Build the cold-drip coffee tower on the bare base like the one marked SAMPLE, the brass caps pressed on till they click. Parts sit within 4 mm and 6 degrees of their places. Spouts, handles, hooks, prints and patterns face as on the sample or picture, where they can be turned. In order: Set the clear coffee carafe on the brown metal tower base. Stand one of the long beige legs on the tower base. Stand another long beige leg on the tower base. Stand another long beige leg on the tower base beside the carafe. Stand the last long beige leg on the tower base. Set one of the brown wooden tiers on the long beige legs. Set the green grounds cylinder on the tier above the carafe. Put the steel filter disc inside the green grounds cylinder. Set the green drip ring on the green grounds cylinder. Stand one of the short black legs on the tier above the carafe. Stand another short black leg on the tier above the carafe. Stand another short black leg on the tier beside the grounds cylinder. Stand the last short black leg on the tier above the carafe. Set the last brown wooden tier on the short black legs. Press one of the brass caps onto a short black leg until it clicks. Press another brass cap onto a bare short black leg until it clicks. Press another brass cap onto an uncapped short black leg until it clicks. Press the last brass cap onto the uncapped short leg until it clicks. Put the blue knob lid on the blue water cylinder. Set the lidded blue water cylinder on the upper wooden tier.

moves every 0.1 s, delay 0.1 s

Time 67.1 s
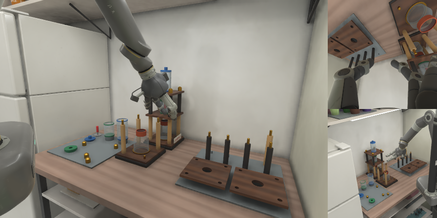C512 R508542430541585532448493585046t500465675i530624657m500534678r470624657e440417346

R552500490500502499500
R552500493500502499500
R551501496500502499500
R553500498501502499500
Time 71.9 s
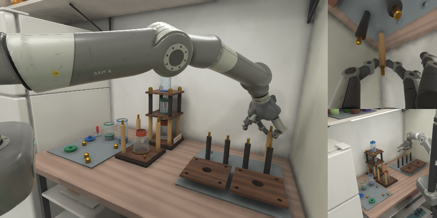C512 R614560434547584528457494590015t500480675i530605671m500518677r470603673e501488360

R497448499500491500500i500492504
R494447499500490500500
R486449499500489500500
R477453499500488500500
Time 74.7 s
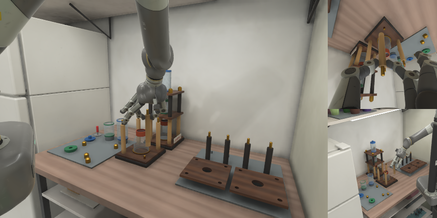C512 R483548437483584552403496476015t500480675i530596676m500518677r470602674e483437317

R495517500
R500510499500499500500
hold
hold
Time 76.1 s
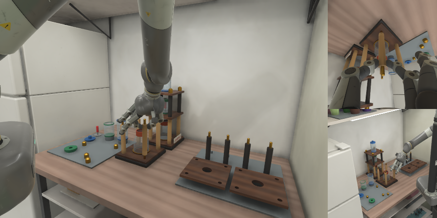C512 R481558436480583552404494474015t500480675i530596676m500518677r470602674e489443320

R500505500
R500505499
R500506499
R500507500
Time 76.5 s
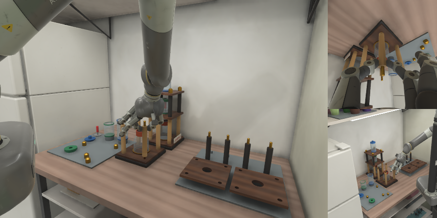C512 R481560437480583552404494473015t500480675i530596676m500518677r470602674e489444321

R500508500
R500509500
R499510499
R499511500
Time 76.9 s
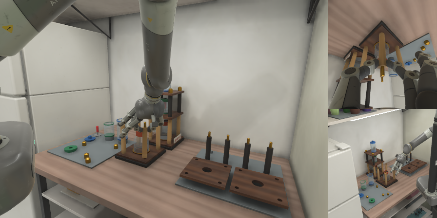C512 R481561437480583553404494473014t500480675i530596676m500518677r470602674e490445321

R499511500
R500511500
R500511499
R500512499
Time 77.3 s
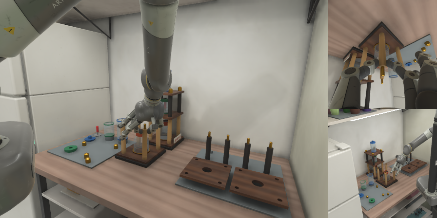C512 R481563437480583553404494473014t500480675i530596676m500518677r470602674e491446322

R501501501500500500500
R500500500499500500500
hold
hold
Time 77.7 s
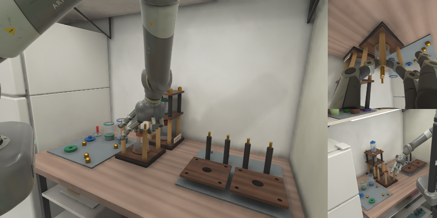C512 R482563437480583553404495473015t500480675i530596676m500518677r470602674e491446322

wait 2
R500501499t500524489i500499501m500462480
Rt500511496i500499500m500482493r500502499
Rt500499500i500500499m500500501r500501500
Rt500498500i500501500m500501500
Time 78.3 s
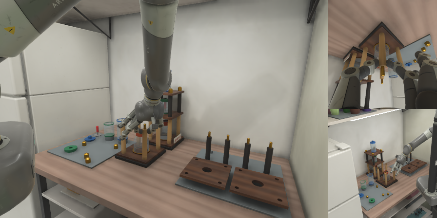C512 R481563437481583553404495473015t500480675i530595676m500518677r470602674e490446322

Rt500497500i500501500m500502500
R500499500t500497500m500503500r500499500
R500491500499501500500t500490500i500510494m500510500r500508495
R501482499t500482500i500517490m500518500r500514490
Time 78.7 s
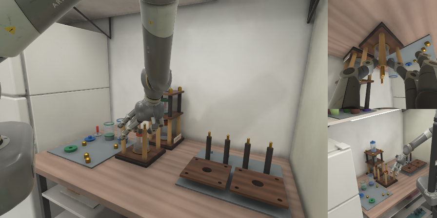C512 R481563436481583552404494473023t500476675i530596676m500522678r470602674e490446322

R504475498497503500500t500475500i500519488m500524500r500513491
R509472496495506500500t500475500i500517488m500524500
R516476494494507500500i500511492r500513489
R523482492493508500500t500490500i500508494r500512490
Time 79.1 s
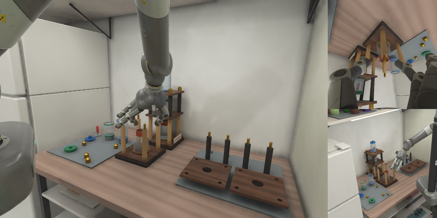C512 R484552435484586549402493480074t500451676i530618662m500548678r470613667e484439320

R530490489492509500500
R534498487491510500500i500502498r500508493
R538505485489512500500i500501499r500505496
R540509485488514500500
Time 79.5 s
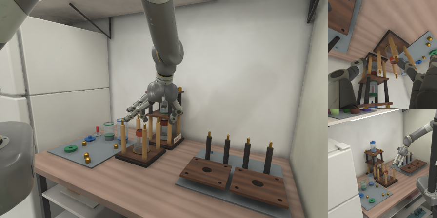C512 R498549429490591540401491496085t500445676i530624658m500553678r470623658e479434321

R540513486488514499500
R539516485488514499500
R537520486487514499500
R536523487487514499500
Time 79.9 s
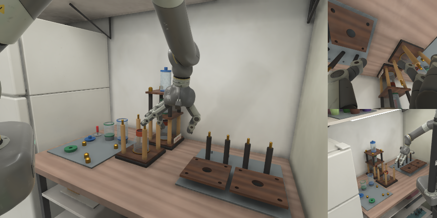C512 R516555421496597524402492519086t500445676i530625657m500553678r470625657e480435329

R532527489488514499500
R528531490490512499500
R521534492491510499500
R515535494492509499500
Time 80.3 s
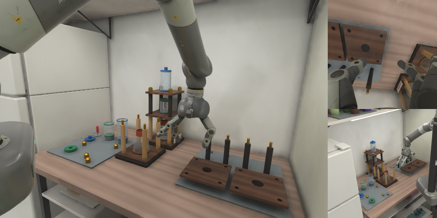C512 R529567416499600508408496539086t500445676i530625657m500553678r470625657e485443340

R508531497494506499500
R503524499497504499500
R501515499
R500508500
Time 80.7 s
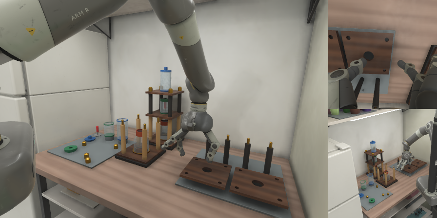C512 R532580414500600500412500547086t500445676i530625657m500553678r470625657e489451348

R500503500
hold
hold
hold
R500506501499500500500t500506500m500495500
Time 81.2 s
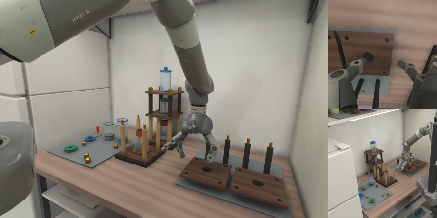C512 R532581414500600500412500547086t500445676i530625657m500553678r470625657e490452348

R500512501
R499518501m500495500
R500519501t500505500m500495500
R500516500t500505500m500495500
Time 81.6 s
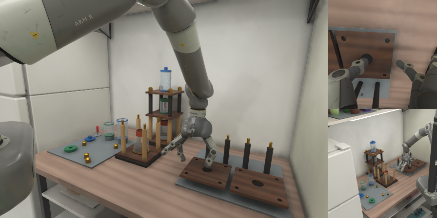C512 R532586415500600499412500547077t500449676i530625657m500549678r470625657e491455350

R500512500t500505500m500495500
Rt500505500m500495500
R500501500t500505500m500495500
Rt500505500m500495500
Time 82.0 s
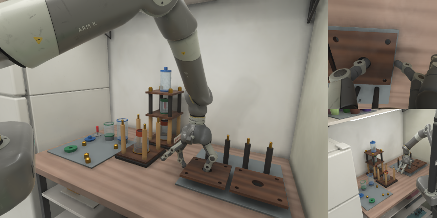C512 R532591415500600499412500547066t500454676i530625657m500543678r470625657e492458351

Rt500505500m500495500
Rt500499500m500495500
Rt500503499i500499501m500494499r500499501
Rt500511498i500494505m500483496r500495504
Rt500519496i500493506m500474493r500493506
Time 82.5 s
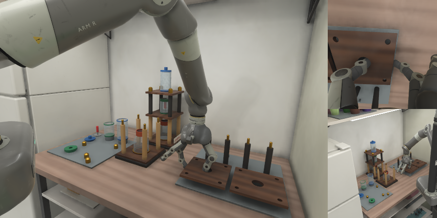C512 R532591415500600500412500547058t500457676i530624657m500539678r470625657e492458351

Rt500521496i500492506m500472492r500493506
Rt500521495i500492506m500471491r500492506
R500498500i500492506m500470491r500492506
R500490500i500492505r500492506
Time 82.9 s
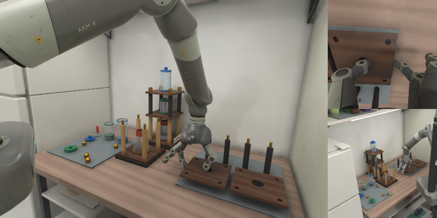C512 R532591415500600499412500547055t500459675i530614665m500538677r470615665e492458351

R500479500i500492505r500492505
R500466500i500492505r500492505
R499455500i500492505r500494504
R496449502i500492505r500493504
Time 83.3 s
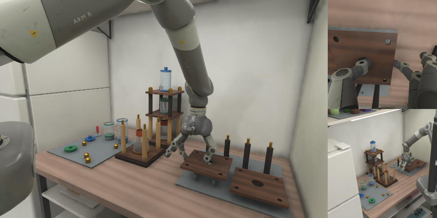C512 R532580415500600500412500547055t500459675i530605671m500538677r470606671e490453349

R493449505i500494503r500496502
R489453508
R485459510r500498501
R480465514i500497501r500497501
